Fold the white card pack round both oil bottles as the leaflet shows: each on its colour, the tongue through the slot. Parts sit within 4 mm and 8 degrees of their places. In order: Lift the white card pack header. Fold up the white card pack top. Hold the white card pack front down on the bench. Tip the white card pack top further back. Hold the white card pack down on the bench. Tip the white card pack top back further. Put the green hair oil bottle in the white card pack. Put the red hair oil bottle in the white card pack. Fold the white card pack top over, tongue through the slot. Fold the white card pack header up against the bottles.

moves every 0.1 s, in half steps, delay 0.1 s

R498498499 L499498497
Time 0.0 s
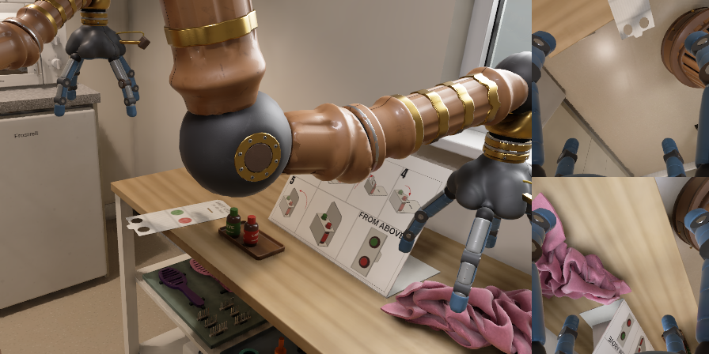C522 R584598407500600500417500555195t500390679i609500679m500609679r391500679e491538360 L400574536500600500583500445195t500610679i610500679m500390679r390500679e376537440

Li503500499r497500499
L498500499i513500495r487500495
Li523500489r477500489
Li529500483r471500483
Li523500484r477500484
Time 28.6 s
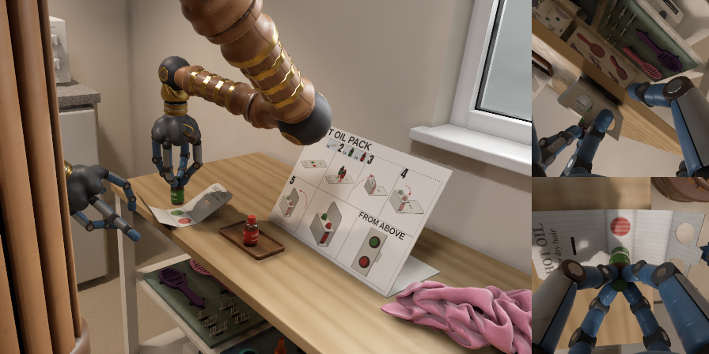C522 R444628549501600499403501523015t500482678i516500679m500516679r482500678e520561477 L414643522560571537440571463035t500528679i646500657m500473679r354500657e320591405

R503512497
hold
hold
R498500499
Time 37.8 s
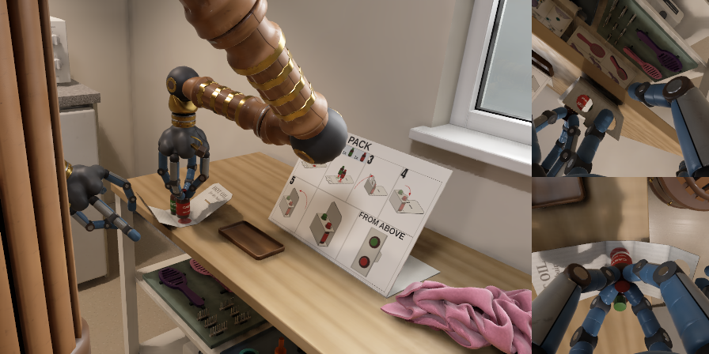C522 R451630537500600500403500524014t500486679i518500679m500520679r484500679e526566465 L414643522560571537440571463035t500528679i646500657m500473679r354500657e320591405

hold
R501498498
hold
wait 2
R503504497e506496502
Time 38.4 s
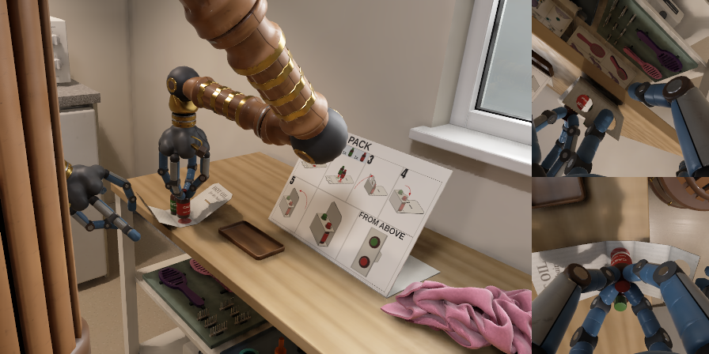C522 R451630537500600500403500524014t500486679i518500679m500520679r484500679e526566465 L414643522560571537440571463035t500528679i646500657m500473679r354500657e320591405

R506510496
R503512497
R501510496
R501508498
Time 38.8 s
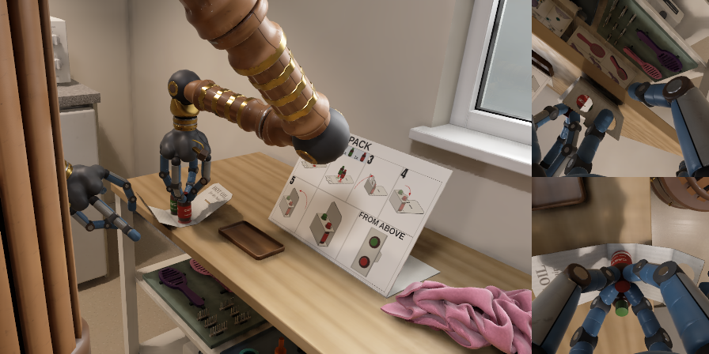C522 R452633537500600500403500524014t500486679i518500679m500520679r484500679e526566465 L414642522560571537440571463035t500528679i646500657m500473679r354500657e320591405

R499506497
hold
hold
R500498500
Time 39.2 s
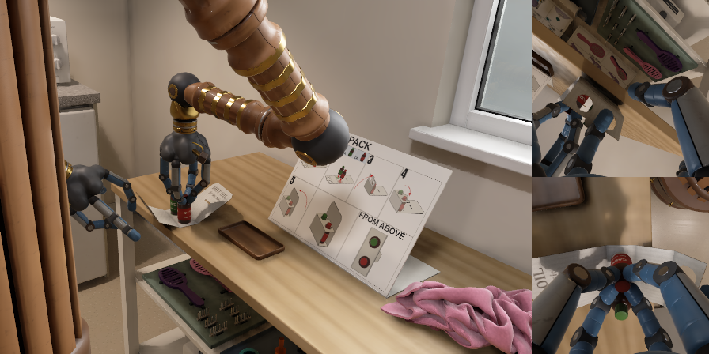C522 R452634537500600500403500524014t500486679i518500679m500520679r484500679e526566464 L414643522560571537440571463035t500528679i646500657m500473679r354500657e320591405

hold
Rt500506497i491501496m500489495r509501496
Rt500502499i497500499m500496499r503500499
Rt500499500i501500500m500501500r499500500
Rt500499500i501500500
Rt500498499i502500499m500502499r498500499
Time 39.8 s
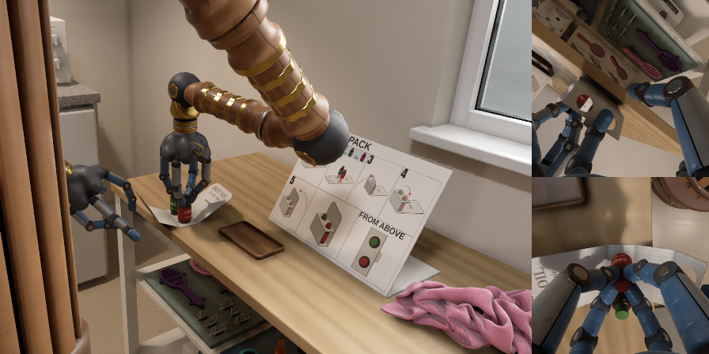C522 R452634537500600500403500524016t500485680i519500679m500521680r483500679e526566464 L414643522560571537440571463035t500528679i646500657m500473679r354500657e320591405

Rt500498499i502500499m500502499r498500499
Rt500493500i506500500m500506500r494500500
Rt500491500i508500500m500507500r493500500
Ri505500500m500504500
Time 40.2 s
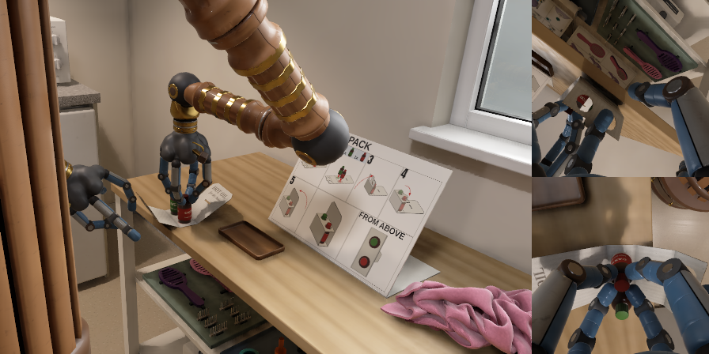C522 R452634537500600500403500524026t500480679i523500678m500525679r479500679e526566464 L414643522560571537440571463035t500528679i646500657m500473679r354500657e320591405

Ri501500500m500500499
Rm500498500
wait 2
R501490498 Lt500503500m500496500
R501476498
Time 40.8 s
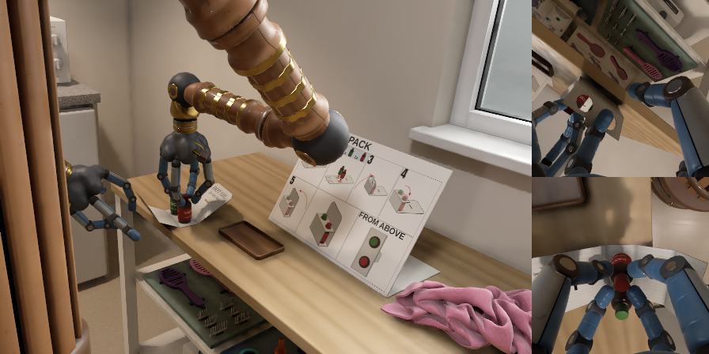C522 R452634537500600500403500524032t500474679i525500679m500526679r475500679e526566464 L414643522560571537440571463035t500528679i646500657m500473679r354500657e320591405

R504454501497500503500 Lm500497500
R511440510492500510500
R538452533491500516500
R567476553487498521500
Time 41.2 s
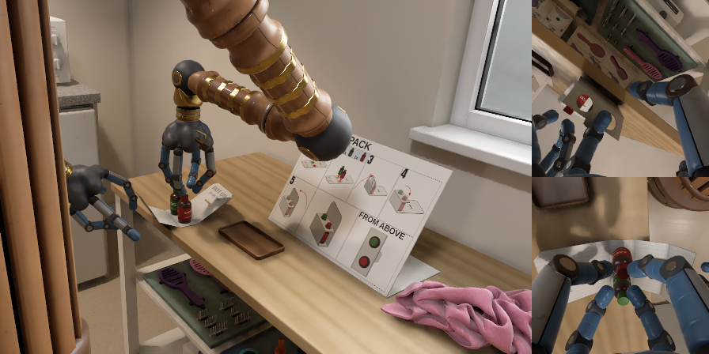C522 R453625538496600498403497524032t500474679i525500678m500526679r475500679e528564466 L414642522560571537440571463041t500530679i646500657m500469679r354500657e320591405

R581496567486500525500
R583506569486500525500
R583510569486500523500e504468533
R579514566488500523500e496466543
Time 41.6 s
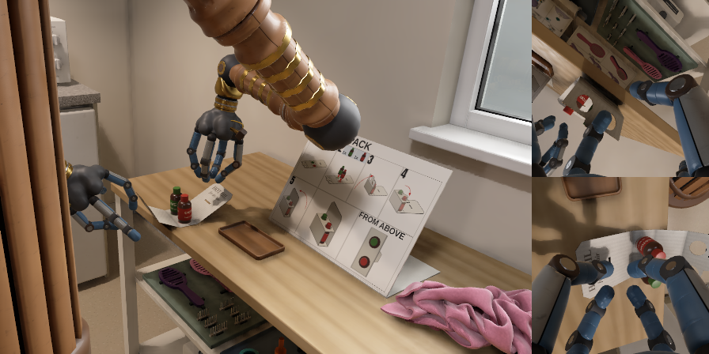C522 R469623551479597487405483524032t500474679i525500678m500526679r475500679e531559469 L414643522560571537440571463041t500530679i646500657m500469679r354500657e320591405

R566530555489500522500e486474544 L502500501
R551546544490502518500 L506498502
R531558527491502516500 L506498502501500498500
R511566510493500516500 L506498502
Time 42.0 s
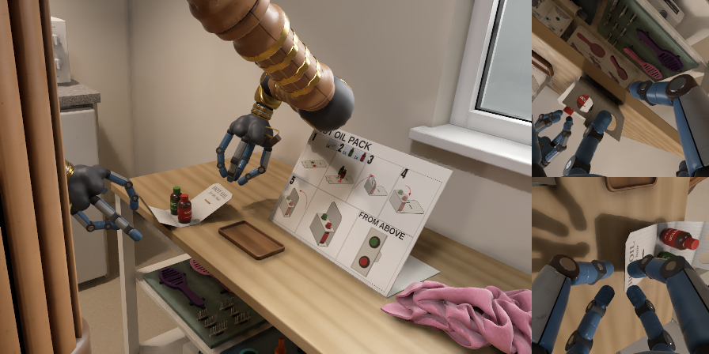C522 R483629564463590477409469527032t500474679i525500678m500526679r475500679e528553479 L415643523560571537440571463041t500530679i646500657m500469679r354500657e321591406

R499560497494500513500 L508498502
R496540494 L508496502503502499500
R492516493 L520484511504502493500
R485498489 L537468523509500484500
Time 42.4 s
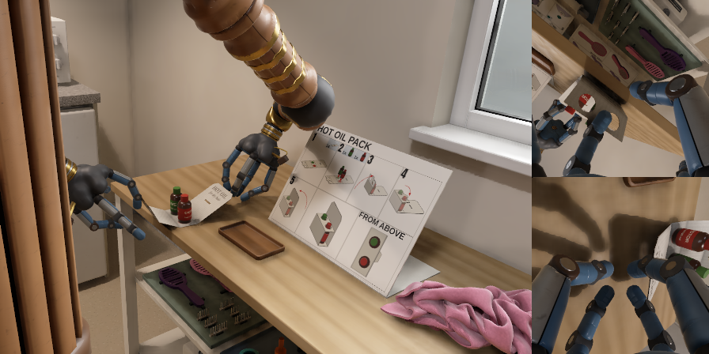C522 R484641565454584472412462529032t500474679i525500678m500526679r475500679e520554484 L417642524561570537440572464041t500530679i646500657m500469679r354500657e321591407

R483486488 L551462531514500477500
R485480489 L558470534517500474500
R484476491 L560482534518500472500
R481474487 L560492536515500473500
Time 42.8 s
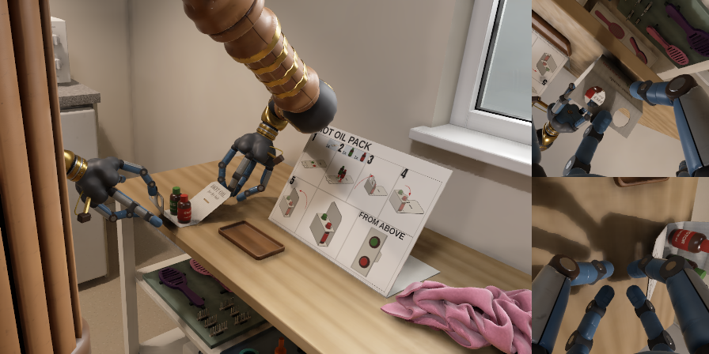C522 R481639563455585473412463529032t500474679i525500678m500526679r475500679e522556481 L428635530571556543452583471041t500531679i646500657m500469679r354500657e323593411

R478472484e511498491 L549500531510500482500
R474472483 L537502523
R472474482 L527502513498500506500
R472476482 L518502508491500516500
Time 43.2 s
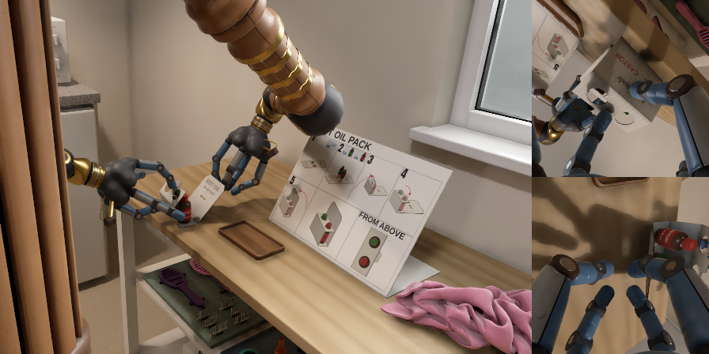C522 R477634561455585473412463529032t500474679i525500678m500526679r475500679e525556478 L439634538577543546463590477041t500531679i646500657m500470678r354500657e327596418

R476480484 L511502506487498519500
R479486487 L505502504491498516500m500500501
R486492491 L503500503494500511500
R493496496
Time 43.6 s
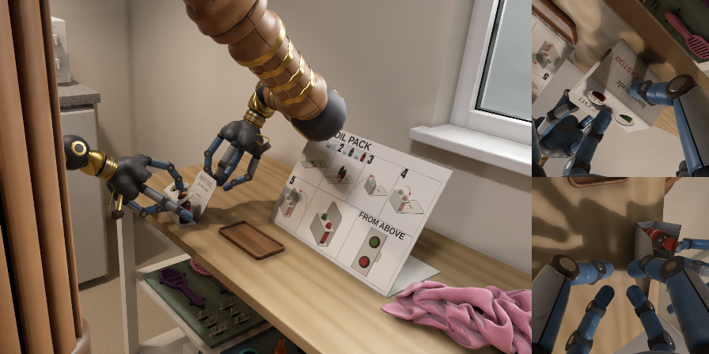C522 R472630558455585473412463529032t500474679i525500678m500526679r475500679e525558475 L442635539571555544453583471042t500530679i646500657m500469679r354500657e333597422

hold
hold
R493496496 L500502500496500507500
R490494492 L500506500492500512500m500501499
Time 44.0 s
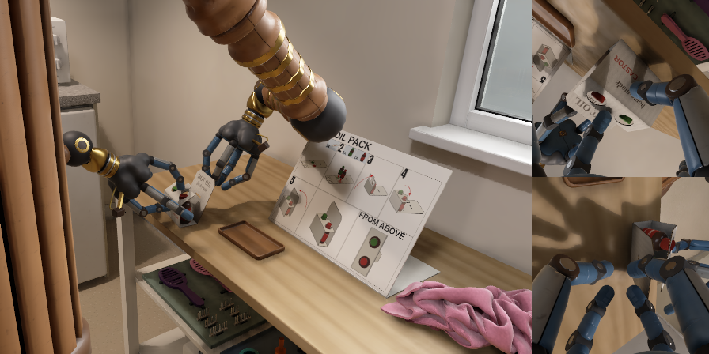C522 R471630557455585472412463529032t500474679i525500678m500526679r475500679e525558475 L442635539570557543451582470042t500530679i646500657m500469680r354500657e333598423

R488494492 L502508501491500514500
R488494492 L502510501494500513500
R488494492 L502508501495500509500
R490496492i501500501 L500506500
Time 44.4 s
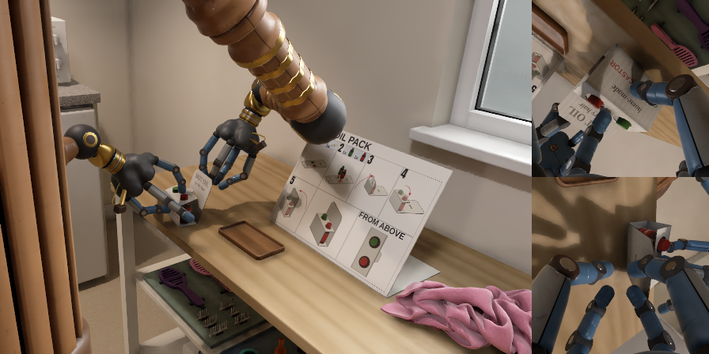C522 R469628556455585472412463529032t500474679i525500678m500526679r475500679e525559474 L443638540564566539444576466042t500530679i646500657m500469679r354500657e336599427

L498504499499500502500m500502499
R495498496 L499502497499500502500
hold
L498500499
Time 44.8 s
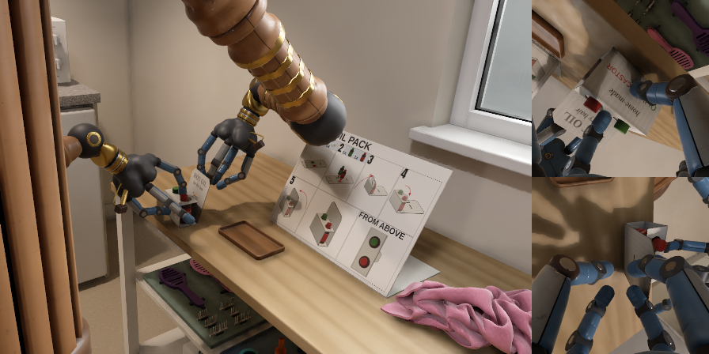C522 R468628555455585472412463529032t500474679i526500679m500526679r475500679e525560474 L443639540563568538442574465042t500531679i646500657m500469679r354500657e337599428

L498500499
Ri500499499
hold
hold
hold
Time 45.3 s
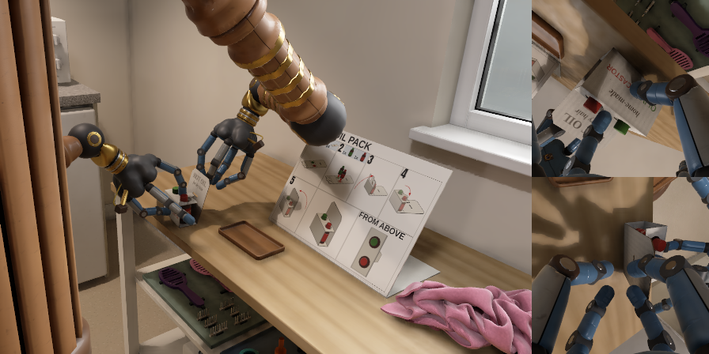C522 R468628555455585472412462529032t500474679i526499678m500526679r475500679e525560474 L443639540563568538442574465042t500531679i646500657m500469679r354500657e337599428

hold
Lm500502500
Ri500501501
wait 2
R489496494
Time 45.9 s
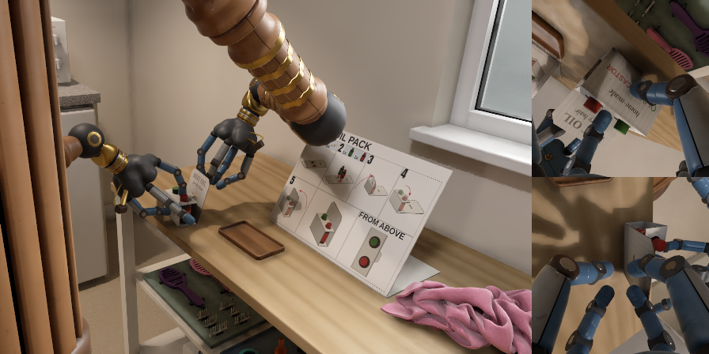C522 R468628555455585472412462529032t500474679i526500679m500526679r475500679e525560474 L443639540563568538442574465041t500531679i646500657m500470679r354500657e337599428

R482494490 L497500497
R479492487500498500500
R480494485i500500499 Lm500501499
R479494487
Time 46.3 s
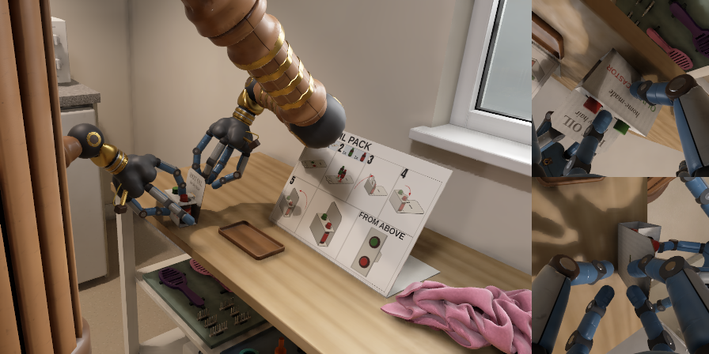C522 R464627553455585472412462528032t500474679i526500679m500526679r475500679e525561473 L443639539563568538442574465041t500531679i646500657m500470679r354500657e337599428

R481496487
R485496489
R486498491i500500501
R488498492e502498501
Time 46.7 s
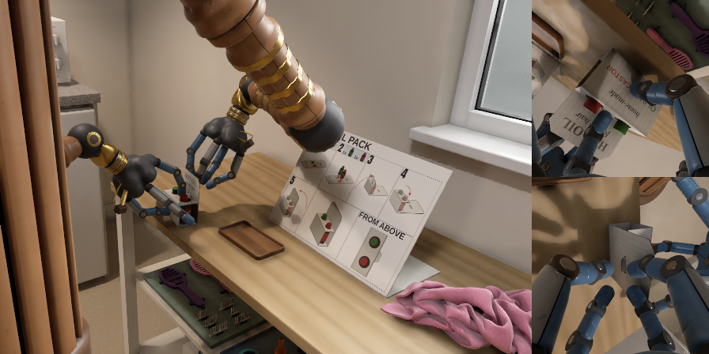C522 R461626551455585472412463528032t500474679i526500678m500525679r475500679e525562471 L443639539563568538442574465041t500531679i646500657m500470678r354500657e337599428

R488498492
hold
Rm500501500
Lm501500501
hold
Ri500500499 Lt500503500m501497501
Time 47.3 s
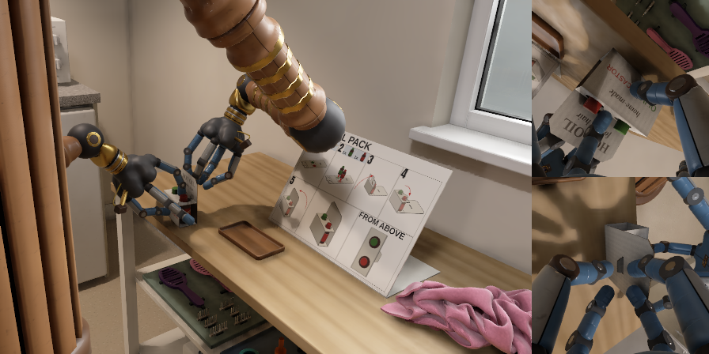C522 R459626550455585472412462528031t500474679i526500679m500525679r475500679e525562471 L443639539563568538442574465041t500531679i646500657m500470679r354500657e337599428

R502496501 Lt500509500m500490500
R509492505 L498498499m500488500
R518484508 L495494496m500492500
R529474509 L491492495m500498500
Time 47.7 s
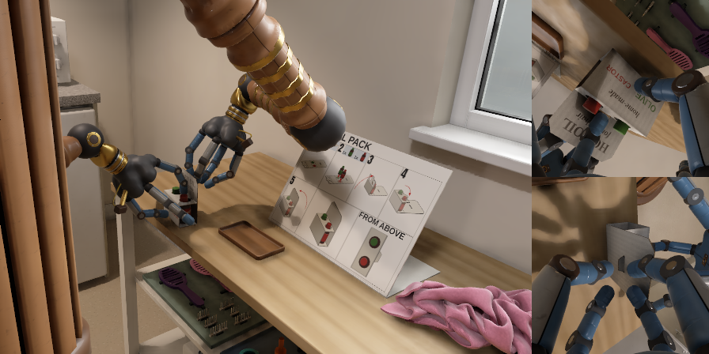C522 R461625551455585472412462528032t500474679i525500678m500526679r475500679e525562471 L443639539563568538442574465059t500539679i646500657m500460679r354500657e337599428

R537460504i500500501 L483488488
R537450497 L476482484
R530452491 L469474479
R524460491 L463472477
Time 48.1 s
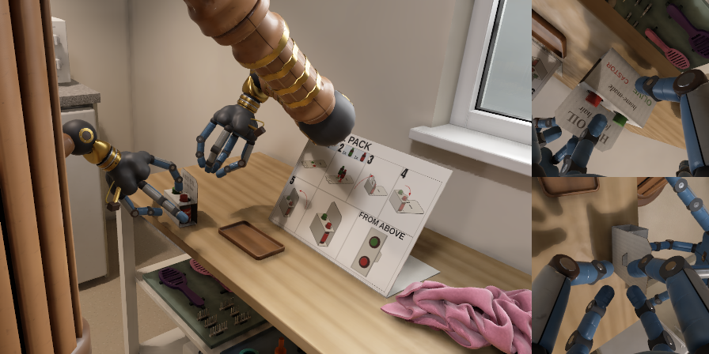C522 R469617551455585472412462528032t500474679i526500679m500526679r475500679e529559471 L439636537563568538442573465060t500539679i646500657m500460679r354500657e335598425

R515472494 L466476481
R508484496 L471480484
L480486489
R499498497 L488492492
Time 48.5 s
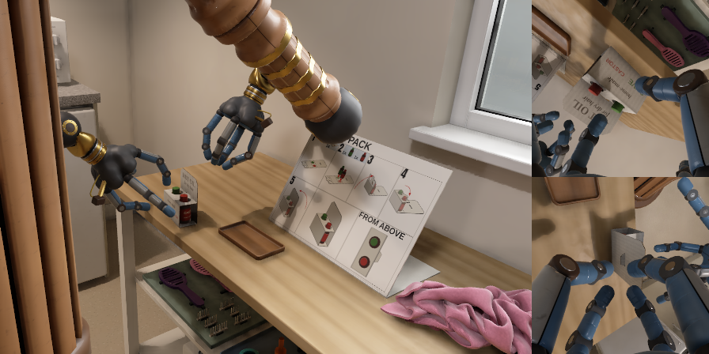C522 R472612550455585472412462528032t500474679i526500679m500526679r475500679e532557470 L432631533563568538442573465060t500539679i646500657m500460679r354500657e331597420

R499498497
hold
hold
hold
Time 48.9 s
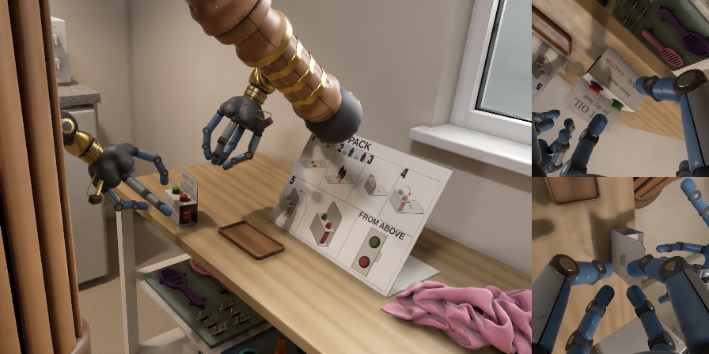C522 R472612550455585472412462528032t500474679i526500679m500526679r475500679e532557470 L431630532563568538442573465060t500539679i646500657m500460679r354500657e330596418

hold
hold
hold
hold
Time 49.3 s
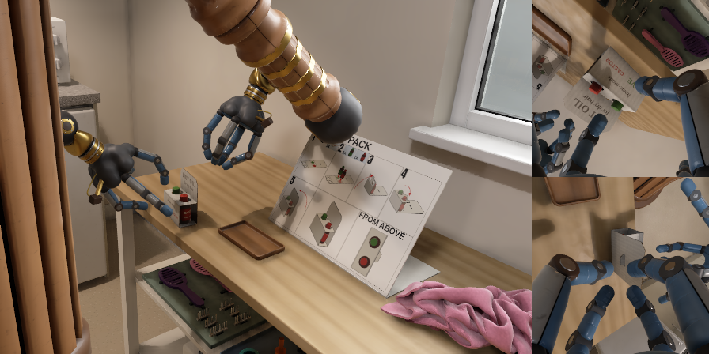C522 R472612550455585472412462528032t500474679i526500679m500526679r475500679e532557470 L431630532563568538442573465060t500539679i646500657m500460679r354500657e330596418

hold
hold
hold
hold
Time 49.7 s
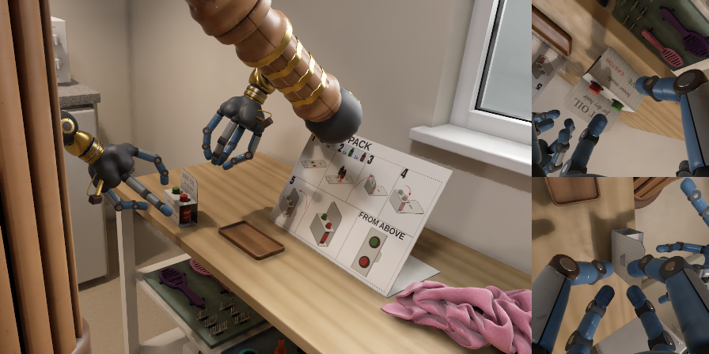C522 R472612550455585472412462528032t500474679i526500679m500526679r475500679e532557470 L431630532563568538442573465060t500539679i646500657m500460679r354500657e330596418

done
